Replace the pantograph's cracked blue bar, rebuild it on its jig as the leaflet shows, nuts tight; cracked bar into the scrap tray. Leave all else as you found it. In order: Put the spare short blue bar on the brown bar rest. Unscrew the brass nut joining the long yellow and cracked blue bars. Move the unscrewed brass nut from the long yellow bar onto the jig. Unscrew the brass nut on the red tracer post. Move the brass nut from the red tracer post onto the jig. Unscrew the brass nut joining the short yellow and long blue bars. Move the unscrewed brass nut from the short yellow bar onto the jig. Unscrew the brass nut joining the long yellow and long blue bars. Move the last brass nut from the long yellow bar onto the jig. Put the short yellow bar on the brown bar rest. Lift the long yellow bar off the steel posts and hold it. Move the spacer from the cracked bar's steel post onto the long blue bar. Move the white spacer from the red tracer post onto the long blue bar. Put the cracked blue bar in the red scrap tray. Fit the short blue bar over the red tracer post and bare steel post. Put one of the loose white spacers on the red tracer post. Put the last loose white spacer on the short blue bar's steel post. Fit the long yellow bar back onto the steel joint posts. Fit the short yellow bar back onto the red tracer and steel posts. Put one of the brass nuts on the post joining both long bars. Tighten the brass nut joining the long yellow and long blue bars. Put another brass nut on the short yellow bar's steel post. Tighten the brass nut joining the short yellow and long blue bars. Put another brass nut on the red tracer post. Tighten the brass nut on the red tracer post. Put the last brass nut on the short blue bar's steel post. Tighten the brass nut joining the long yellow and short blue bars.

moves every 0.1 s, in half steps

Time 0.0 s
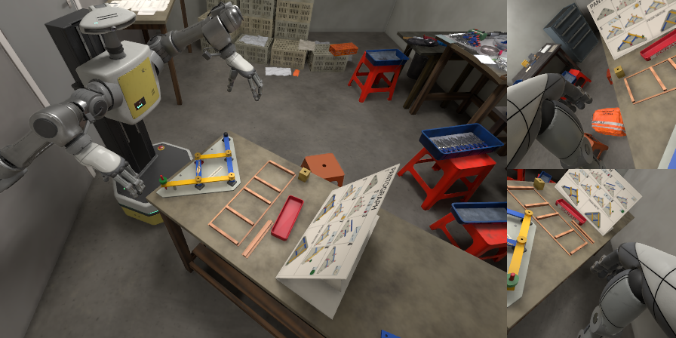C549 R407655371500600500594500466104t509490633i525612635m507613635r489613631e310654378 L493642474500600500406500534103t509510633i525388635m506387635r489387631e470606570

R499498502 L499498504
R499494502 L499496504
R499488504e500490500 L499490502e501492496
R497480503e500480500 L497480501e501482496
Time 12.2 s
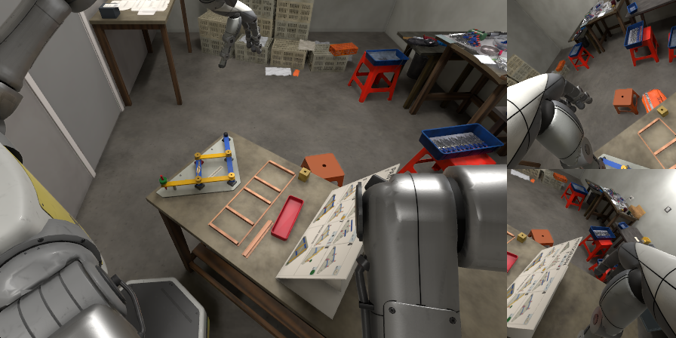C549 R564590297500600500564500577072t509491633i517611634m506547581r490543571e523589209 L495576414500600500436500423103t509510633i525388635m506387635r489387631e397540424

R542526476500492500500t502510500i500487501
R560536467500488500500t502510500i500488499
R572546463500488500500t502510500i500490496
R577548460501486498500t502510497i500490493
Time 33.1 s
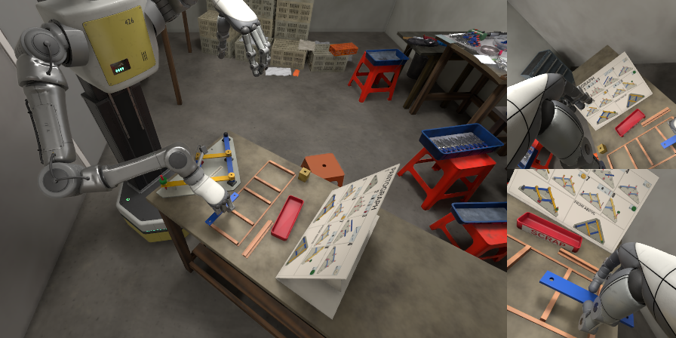C549 R480687369512599506579494439005t517536623i519567624m507549568r489547560e366652370 L493576405500600500418500558103t509510633i525388635m506387635r489387631e495540503

R499578502e495528526
R497556501
R499532504
R499514504
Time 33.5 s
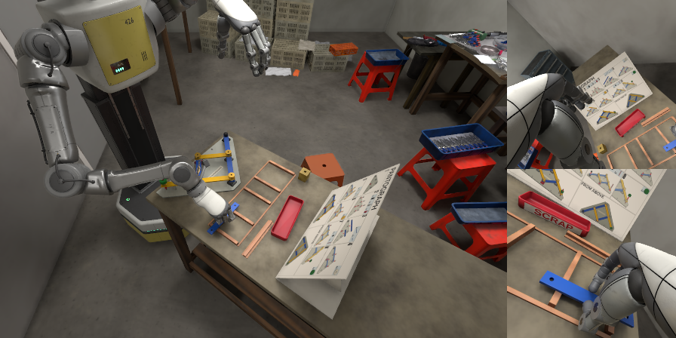C549 R480700369512599506579494439005t517536623i519567624m507549568r489547560e365656374 L493576405500600500418500558103t509510633i525388635m506387635r489387631e495540503

hold
hold
hold
Rt500506498i500494498
Rt500502499i500498499
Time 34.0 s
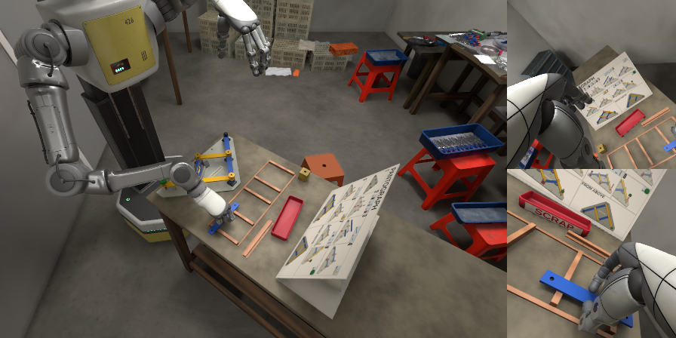C549 R480700369513599505579493439005t517536623i519567624m507549568r489547560e365657374 L493576405500600500418500558103t509510633i525388635m506387635r489387631e495540503

Rt500499500i500501500
hold
Rt500499500i500502500
Rt500498500
Rt500496500i500504500
Rt499492500i499508500m500499503r500499503
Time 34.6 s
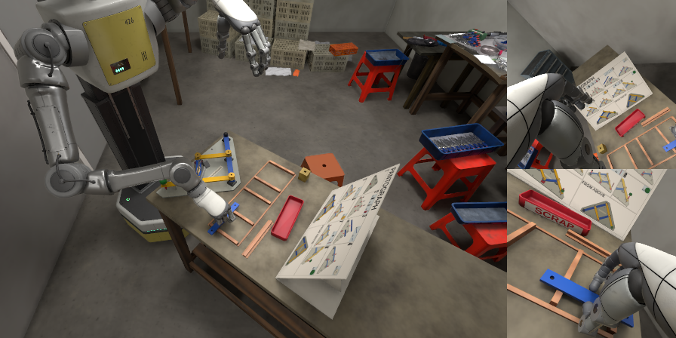C549 R480701369512599505579493439009t517534622i519569623m507549568r489547560e364657374 L493576405500600500418500558103t509510633i525388635m506387635r489387631e495540503

Rt498490500i498510500m500499507r500497506
Rt498489500i498510500m500498508r500497507
Ri499506500m500499508r500498507
Ri499502500m500500505r500500505
